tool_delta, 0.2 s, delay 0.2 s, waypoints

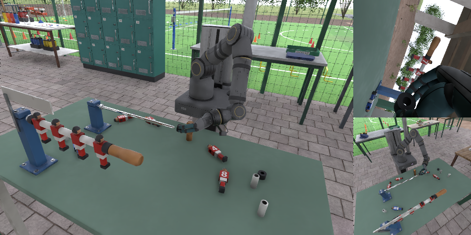R 37 431 692, -86 40 31, -43 -26 -86, 23, tips 13 20 104, 18 56 105, 3 55 105. Base. Camera 560, 2 48 87, 100 -3 0

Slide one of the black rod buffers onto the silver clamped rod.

R500503503500500500486t502515496i500490497m500496499 B501501499
